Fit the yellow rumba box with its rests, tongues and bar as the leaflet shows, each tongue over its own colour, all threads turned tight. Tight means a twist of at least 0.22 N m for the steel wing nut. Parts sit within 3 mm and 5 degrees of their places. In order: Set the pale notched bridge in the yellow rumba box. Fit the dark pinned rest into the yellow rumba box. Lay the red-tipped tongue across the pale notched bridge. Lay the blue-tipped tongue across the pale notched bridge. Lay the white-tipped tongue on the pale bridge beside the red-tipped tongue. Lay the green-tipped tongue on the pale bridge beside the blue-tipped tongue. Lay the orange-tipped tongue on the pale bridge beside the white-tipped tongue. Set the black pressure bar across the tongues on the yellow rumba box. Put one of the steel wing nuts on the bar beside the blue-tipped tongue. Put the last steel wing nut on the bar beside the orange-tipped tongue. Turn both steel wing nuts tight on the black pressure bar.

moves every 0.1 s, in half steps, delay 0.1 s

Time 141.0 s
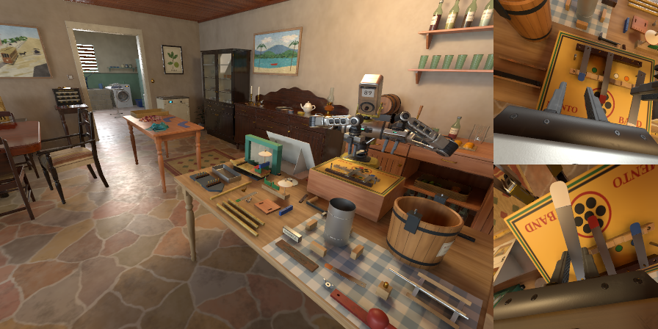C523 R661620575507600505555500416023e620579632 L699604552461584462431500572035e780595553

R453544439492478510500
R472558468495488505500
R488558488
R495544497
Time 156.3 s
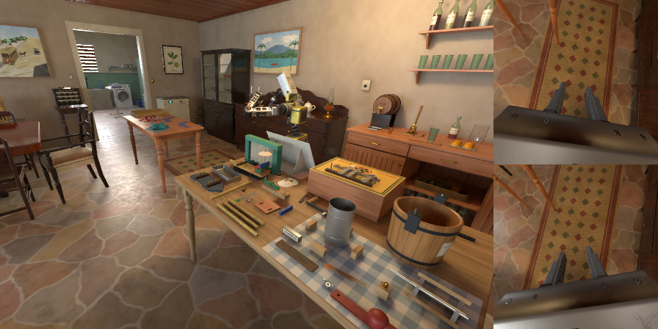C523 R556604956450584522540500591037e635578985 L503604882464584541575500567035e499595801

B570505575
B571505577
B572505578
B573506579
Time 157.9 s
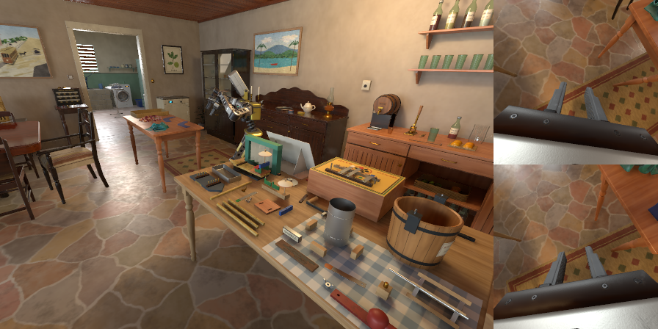C523 R381605886453584473450500586037e404578967 L409605800446584495490500600035e473595749

B559504564
R500500500 B556503560
B553502556
B549502553
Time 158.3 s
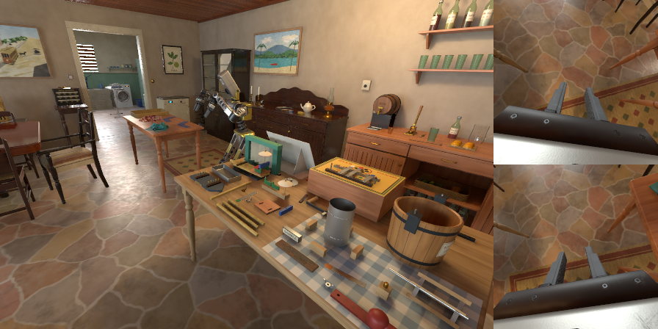C523 R358605853459584464434500575037e366578939 L402605774448584484471500596035e474595737

B545502550
B542502545
B538502540
B534501536
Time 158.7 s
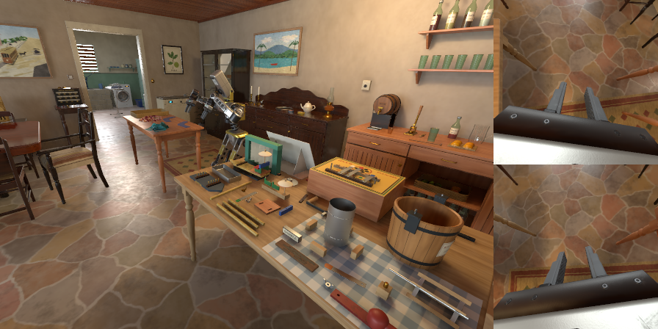C523 R345605826465584459424500565037e342578913 L400605754451584477458500591035e477595728

B529501532
R500498502 B524500527
B520500522
L498500502 B516500517
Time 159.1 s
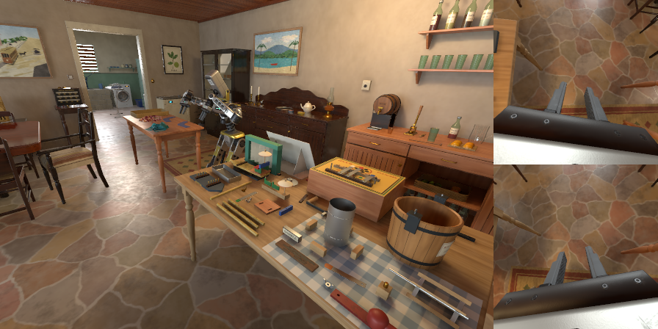C523 R339605808468584456418500558037e329578896 L400605742453584473449500586035e479595724

R500500502 B511500511
B506500506
L500498502 B503500502
B505500500
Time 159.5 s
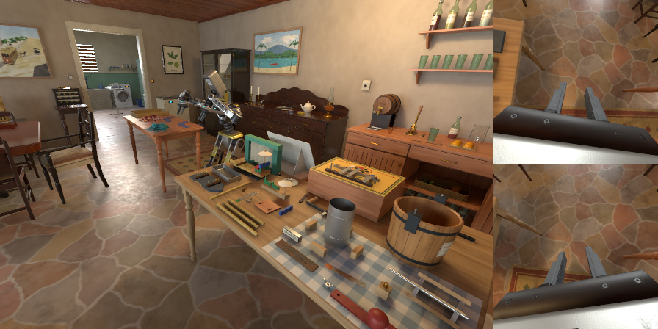C523 R337604803470584455417500555037e325578891 L400605738454584471447500585035e479595722

B511500499
B518500498
B525500497
B532500497
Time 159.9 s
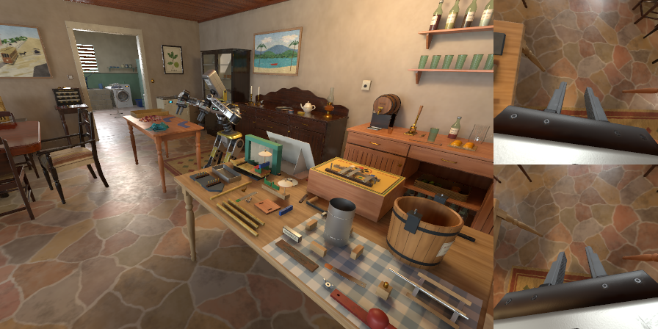C523 R333604799469584455417500555037e320578887 L395604734454584471447500585035e473595717

B538500496
B543500495
B548500495
B553500495
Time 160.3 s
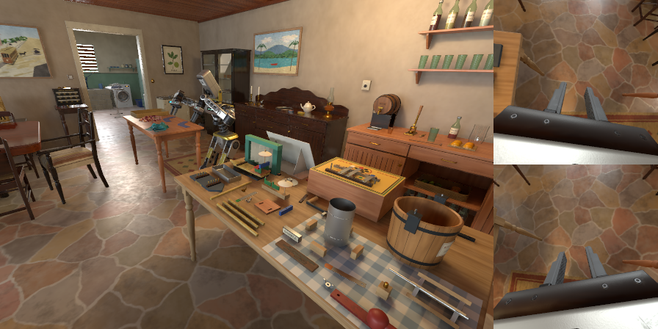C523 R320604789469584455418500557037e308578876 L382604723453584472448500586035e458595704

B557499494
B561499493
B565500493
B568500493
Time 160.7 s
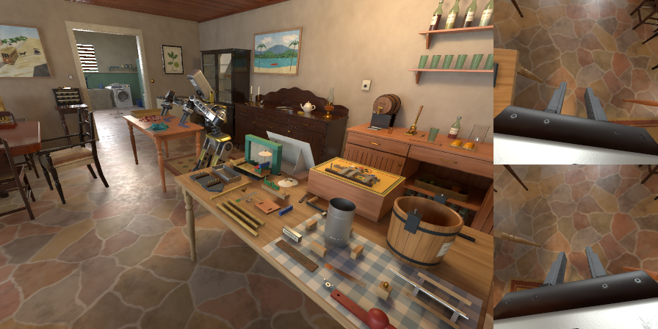C523 R300604774468584456419500558037e289578860 L361604707453584473450500587035e436595685

B570500493
B571499492
B572499492
B572499492
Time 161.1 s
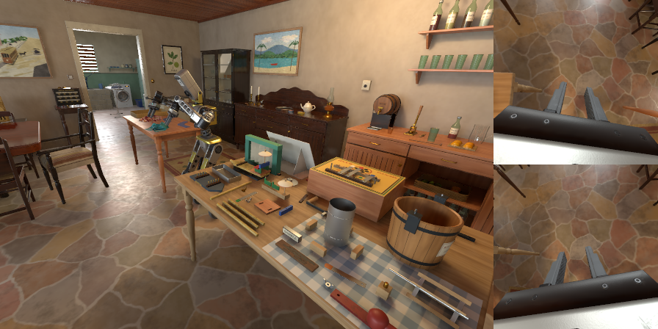C523 R276604756467584456420500560037e267578843 L335605687452584474452500588035e409595664

B572500492
B571500492
B570500493
B568499493
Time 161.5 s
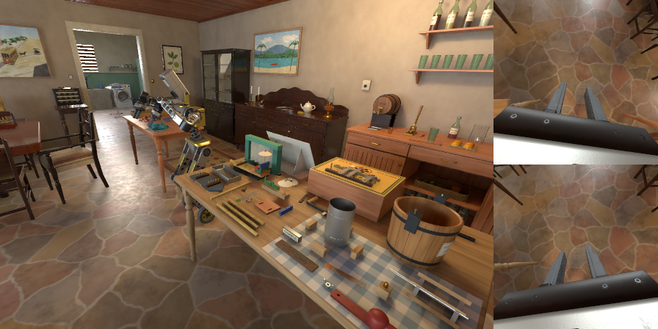C523 R251604738466584457421500562037e244578825 L308605668452584475454500589035e383595643

B565499493
B562499493
B558500494
B554500494
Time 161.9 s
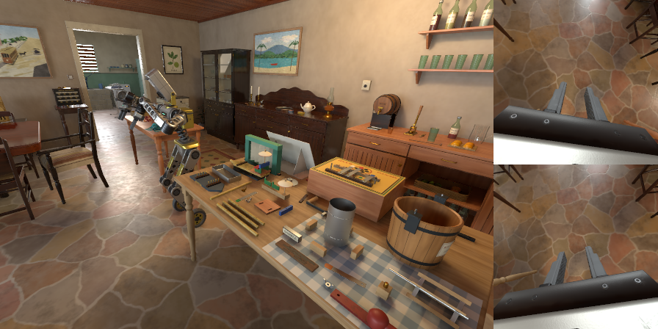C523 R228605723465584458423500563037e224578811 L284605652451584476456500590035e358595626

B549500495
B543500495
B538500496
B532500497
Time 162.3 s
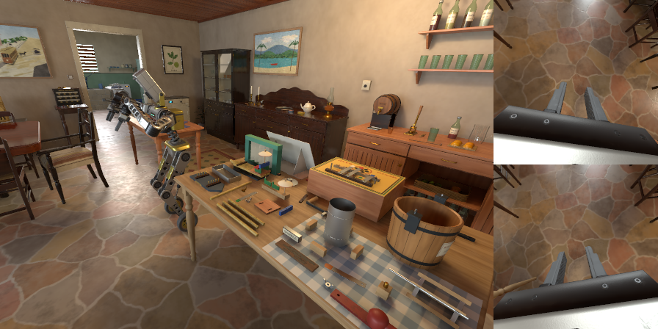C523 R211605712465584458424500565037e209578800 L266605640451584477457500590035e341595614

B526500498
B519500498
B513500498
hold
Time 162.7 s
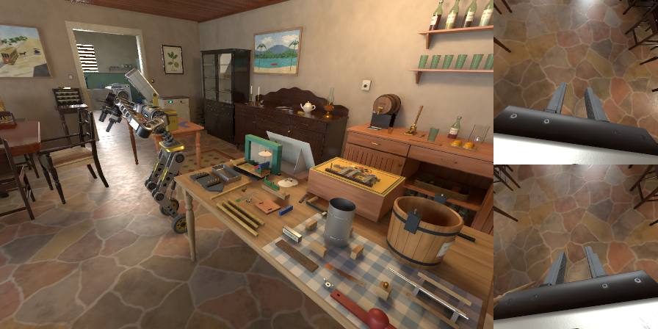C523 R203605706464584459424500565037e202578795 L257605634451584477458500591035e333595608

B503500501
B504500505
B509500509
B513500514
